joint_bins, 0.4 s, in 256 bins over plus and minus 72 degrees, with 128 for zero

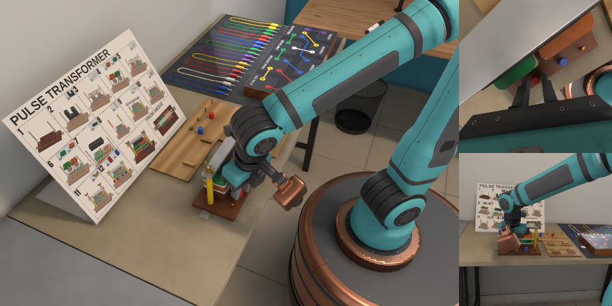R joints -13 -11 129 -11 58 -110, 508 66 26, 11 -14 -98, -78 -62 0, 23. Camera 575 638 726, -5 -71 -70, -100 8 0

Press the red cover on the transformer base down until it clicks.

129 126 126 128 131 127 51
